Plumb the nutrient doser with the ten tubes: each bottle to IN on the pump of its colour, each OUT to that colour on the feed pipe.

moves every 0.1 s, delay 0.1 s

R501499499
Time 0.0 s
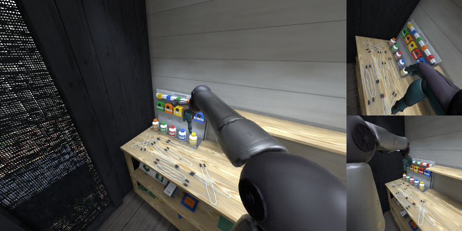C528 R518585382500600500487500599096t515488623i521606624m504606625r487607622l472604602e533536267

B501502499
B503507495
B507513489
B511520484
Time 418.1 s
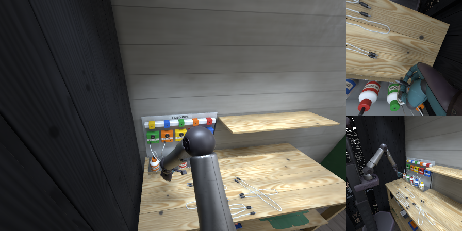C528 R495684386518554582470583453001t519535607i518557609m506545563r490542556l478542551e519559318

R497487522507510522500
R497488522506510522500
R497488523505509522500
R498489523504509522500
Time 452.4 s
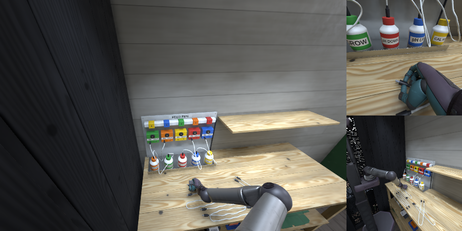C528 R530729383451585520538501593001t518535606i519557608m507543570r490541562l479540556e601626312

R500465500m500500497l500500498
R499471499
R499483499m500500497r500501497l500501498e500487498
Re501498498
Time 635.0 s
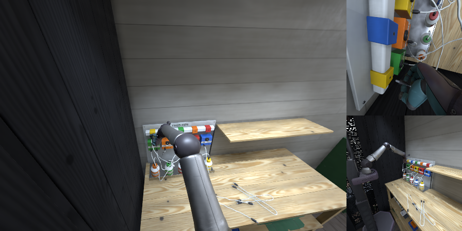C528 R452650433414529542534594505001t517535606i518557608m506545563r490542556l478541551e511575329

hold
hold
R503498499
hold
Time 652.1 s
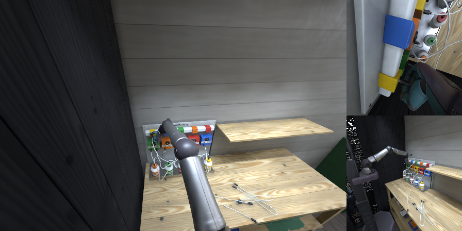C528 R452651439410530533533594504002t514536604i518562607m506545563r490541556l478542551e512585335

R502499495
Rt502498502i500500501m500499505r500499504l500499501
Rt503497503m500498507l500498505
Rt503496503i500501501m500499509r500499508l500499504
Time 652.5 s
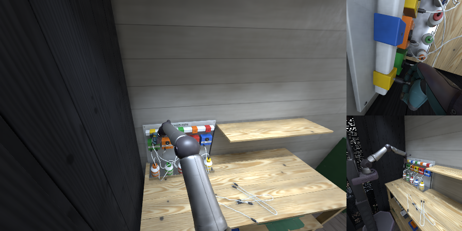C528 R452651436411529536533594504002t514536603i518561607m506545564r490541557l478541551e512581333

Rl500499503
Rm500501504l500500502
Rr500500502
Rl501500502
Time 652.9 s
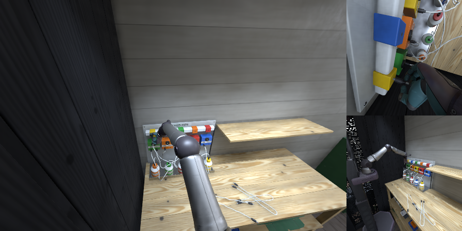C528 R452651436411529536533594504005t517533606i518562608m506543573r490540564l478540556e512581333

Rm500500501r500500501
Rl500500502
Rl500500502
hold
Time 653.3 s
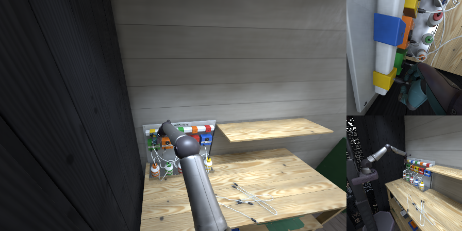C528 R452651436411529536533594504006t517532606i518562608m506544574r490540566l478540558e512581333

R502499499t500505500i500495500
hold
Ri500495500
Ri501495500
Ri500500499
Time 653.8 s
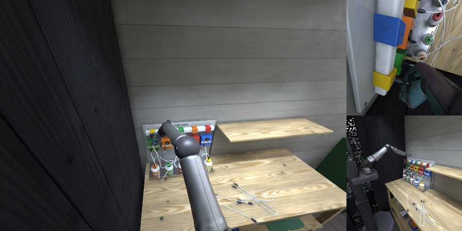C528 R452651436411529536533594504000t517537606i518558608m506544574r490540566l478540559e512581333

Rt500501500i500501500
Rt501503497i501494497
Rt502513491i503483490m500500497r500501498l501500498
Rt504522483i506475482r500500497
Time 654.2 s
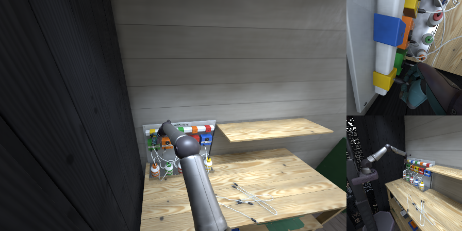C528 R452651436411529536533594504000t517538606i518558608m506544574r490540566l478540559e512581333

Rt504524481i506475480m500500497l501500497
Rt504524482i505476481m500500497r500500497
Ri506477482m500500497r500500497l500500498
Rm500500497l500500498
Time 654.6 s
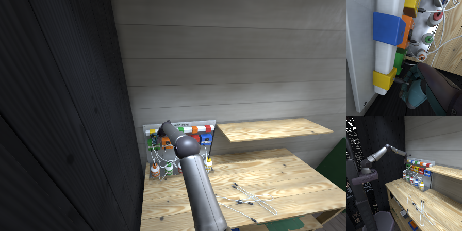C528 R452651436411529536533594504000t518539604i519553606m507544570r490540563l479540556e512581333

Rm500500497r500500497l500500498
Rm500500497l500501498
Rm500500497r500501497l500501498
Rm500500497l500501498
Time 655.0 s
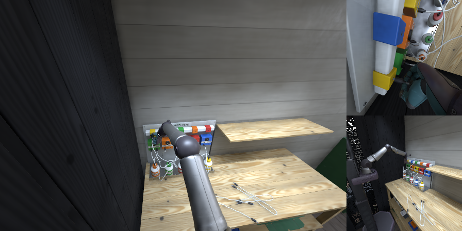C528 R452651436411529536533594504000t518540604i519553606m507544567r490540560l479540554e512581333

Rm500500497r500501498l500501498
Rm500501498
Rr500501498
hold
R502498502r499501499
R501497505r499501499l500500499
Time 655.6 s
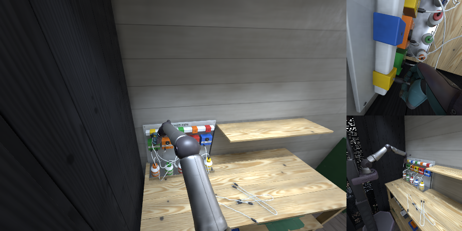C528 R452651436411529536533594504000t518540604i519553606m507545563r490542556l478541551e512581333

R500497507
R500496508
hold
R501497507t503523484
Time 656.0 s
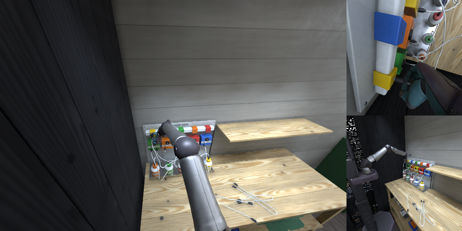C528 R451651437411530535533594504000t518540604i519553606m507545563r490543556l478542551e512583335

hold
hold
hold
R501496508
R501496509
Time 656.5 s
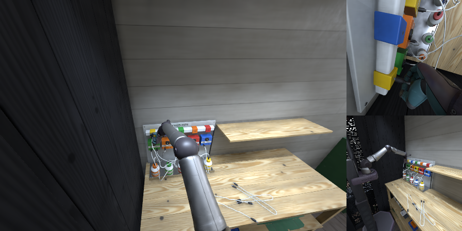C528 R451651438411530536533594503000t518540603i519553606m507545563r490543556l478542551e511583335

R501496511
R501496512
hold
hold
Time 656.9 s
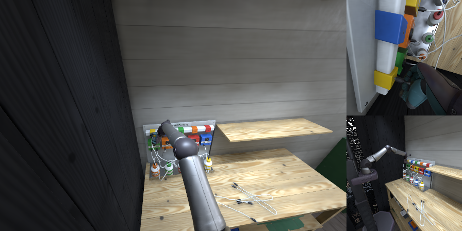C528 R451651439411530536533594503000t518540603i519553605m507545563r490543556l478542551e511584336

Ri506478483
Rt505524482i506477480
Rt505524481i506477479
Rt505525480i506476478
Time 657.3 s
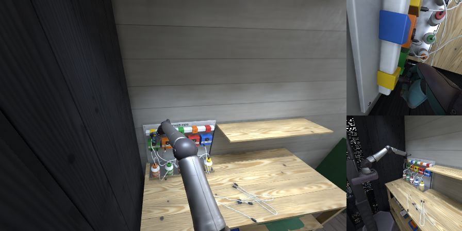C528 R450651440411529536533594503000t517542605i519550607m507545562r490543556l478542551e511585336

hold
hold
Rt506525479
hold
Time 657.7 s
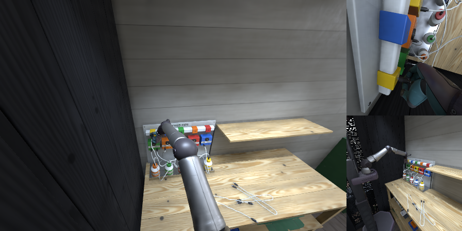C528 R450651440411529536533594504000t517542606i519550608m507545562r490543556l478542551e511585336

hold
hold
hold
hold
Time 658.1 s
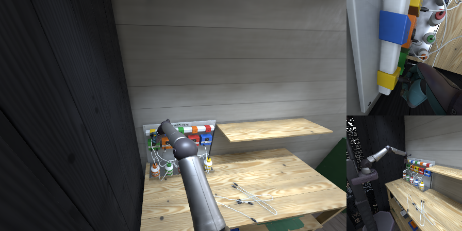C528 R450651440411529536533594504000t517543606i519550608m507545562r490543556l478542551e511586336

R504497502
R503498501
R502498500
R502498499t506525480
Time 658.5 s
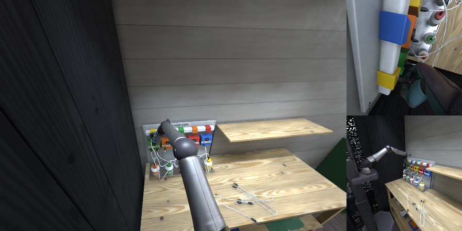C528 R451651439411529536533594504000t517543606i519550608m507545562r490543556l478542551e511585336

Rt504518486i504483485m500500502r500499502l500499501
Rt502503496i501498495m500498507r500498506l501499503
Rt501491502i499510500m500499508r501497507l501498507
Rt501489501i498511500m500499511r500499508l501499505
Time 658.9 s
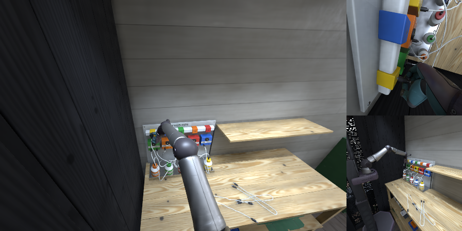C528 R450651439411529536533594504000t517542605i519551608m507545563r490541558l478541552e511584335

Ri499509500m500499510
Rt500495500i499505499m499500509l500500502
Rm499501507
Rm499501506r500500501l500500502
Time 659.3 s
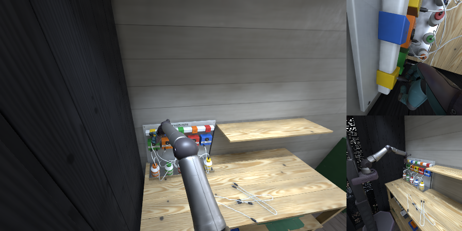C528 R450650439411529536533594504006t518532606i518563609m507543573r490540565l479540557e511584335

hold
Ri500498498m500501503
Ri500497498l501500501
hold
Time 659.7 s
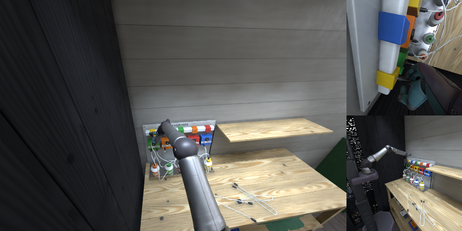C528 R450650439411529536533594504007t518532606i517565608m506543576r490540566l478540559e511584335

Ri501496498m500501502
Rm500501501
R502500500i501495498
R504500498
R506500496i501495498m499501501
R508500494
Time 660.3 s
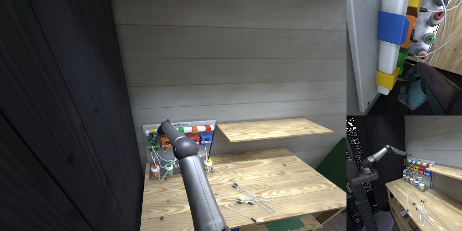C528 R451651438411529536533594504007t518532606i518564608m506543575r490540566l479539559e511584335

R507500493i501495498
Ri500495498
hold
Rm500500499
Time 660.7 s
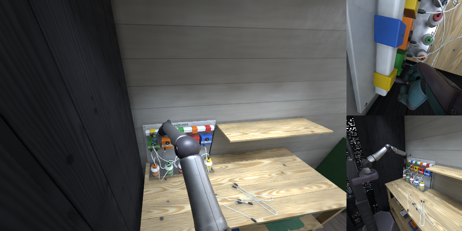C528 R452651436411529536533594504005t518532606i518560607m506544576r490540566l479539559e512581333

Ri500499500
hold
Ri499500500
Ri499501500
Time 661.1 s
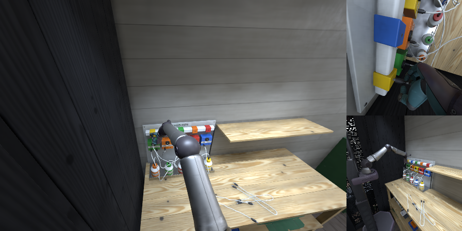C528 R452651436411529536533594504005t518532606i518560607m506544575r490540566l479539559e512581333

hold
R502498498i499502501
Ri500502501
hold
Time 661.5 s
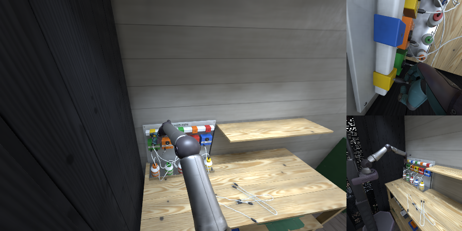C528 R452651436411529536533594504006t518532606i518561607m506544575r490540566l479539559e512581333

hold
R501499499
hold
R502499499
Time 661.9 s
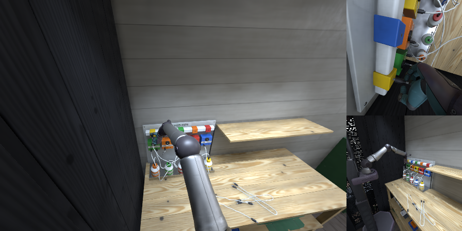C528 R452651436411529536533594504006t518532606i518562608m506544575r490540566l479539559e513581333

R503499500t500505500i500495500
hold
Ri500495500
Ri500500499
hold
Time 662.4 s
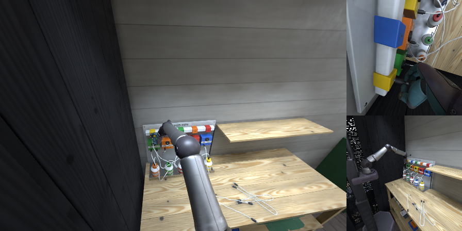C528 R453651436411529536533594504000t518536606i518559608m506544574r490540566l479539559e513581333

Rt500501500
Rt501501498i501495498m500500499r500500499
Rt501508494i502488494m501500497r500500497l500500498
Rt502510493i503486493
Rm500500497r500500497l501500497
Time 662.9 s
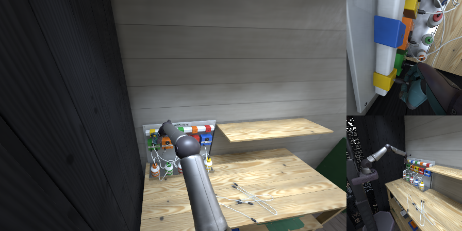C528 R453651436411529536533594504000t518537605i519557607m506544572r490540565l479540559e513581333

R502498499t501511494i502489494m500500497r500500497
Rt502512494i503488494m500500497r500500497l501500498
Rt502515492i502486492m500500497r500500497l500500498
Rt502517489i502483489m500500497r500500497l500500498
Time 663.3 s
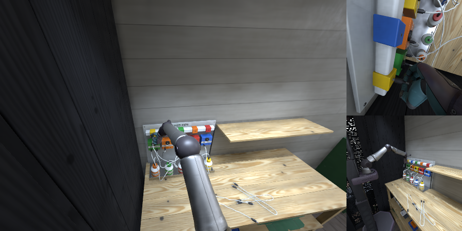C528 R453651436411529536533594504000t518539605i519554606m506544569r490540561l479540556e513581333

Rt503520487i504481487m500500497l500500498
Rt504522485i505479485m500500497r500501497l500501498
Rt504524482i505477482m500500497l500501498
Rl500501498
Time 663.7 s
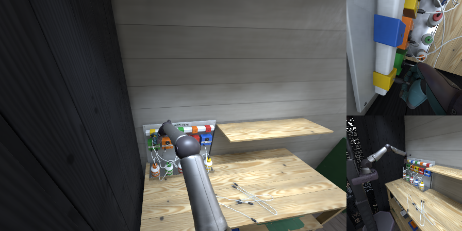C528 R453651436411529536533594504000t518540605i519554606m506544565r490540558l479540553e513581333

Rm500501498r500501498
Rt504523483l500501499
Ri505477483r500501499l500501499
R502499499r499501499
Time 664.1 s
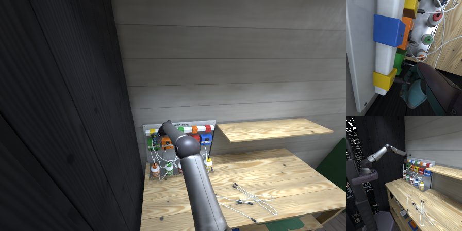C528 R453651436411529536533594504000t518540604i519554606m506545563r490542557l478541551e513581333

hold
Rr500501499
hold
hold
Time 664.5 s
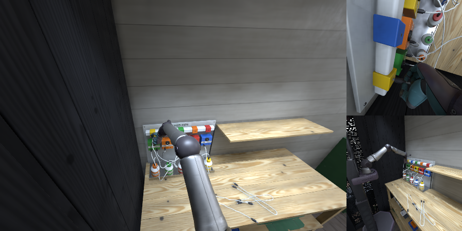C528 R453651436411529536533594504000t518540604i519553606m506545563r490543556l478542551e513581333

R502499499
hold
hold
hold
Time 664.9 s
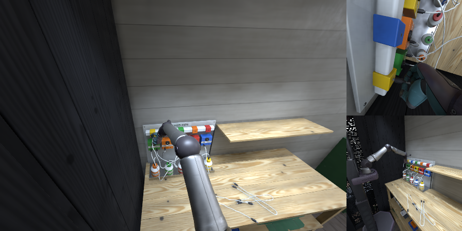C528 R453651436411529536533594504000t518540604i519553606m506545563r490543556l478542551e513581333

Rt503522484i505478484
Rt502514491i503486491m500499503r500499502l501499502
Rt500500499i500500499m500499506r500498507l501499503
Rt500492502i499508502m500499506r500498506l501498508
Rt500492502i499509502m500500508r500499508
Rt500491503i499509502m500500506r500500506
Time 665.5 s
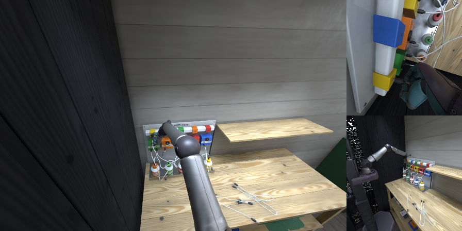C528 R453651436411529536533594504000t518538604i519556607m507544568r490541561l479540554e513581333

Rt499496501i499504500m500500505r500500503
R500499498t500499500i499500500r500500501
R501499498t500501500i500498500l500499501
R503498499t500501500
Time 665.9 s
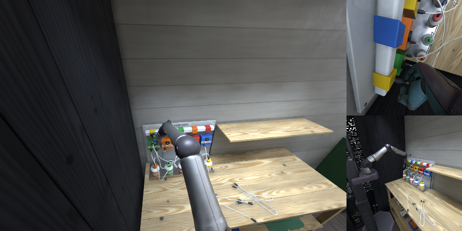C528 R453651436411529536533594504008t517530607i518564608m507543574r490540566l479540559e513581333

R506497500t500501500
hold
hold
hold
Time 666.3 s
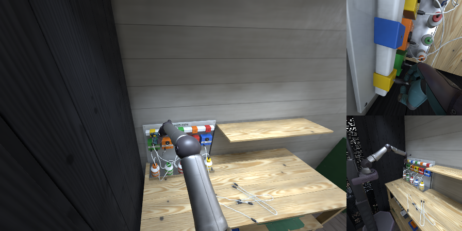C528 R454651436411529536533594504006t518532607i518562608m507543574r490540566l479539560e513581333

hold
Rt500504500i501494500
hold
Rt500504500
Ri500500499
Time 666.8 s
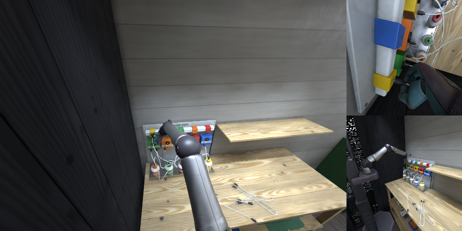C528 R454651436411529536533594504001t518535607i519558609m507543574r490540566l479539560e513581333

Rt500500499i500498498
Rt501509494i502487492m500500498r500500498l500501498
Rt503519487i505478485m500500497r500500497l501500497
Rt504525482i505474480
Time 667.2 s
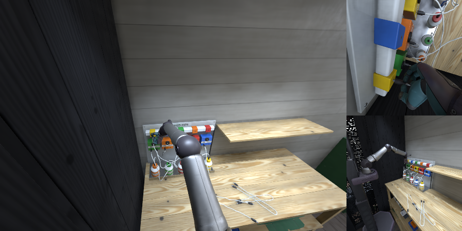C528 R454651436411529536533594504000t518535606i522557608m507543573r490540565l479539559e513581333

Rt504526481i502475480m500500497r500500497l501500497
Rt504523484i505478482m500500497r500500497
Ri505478484m500500497l500500497
Rm500500497r500500497l500500498
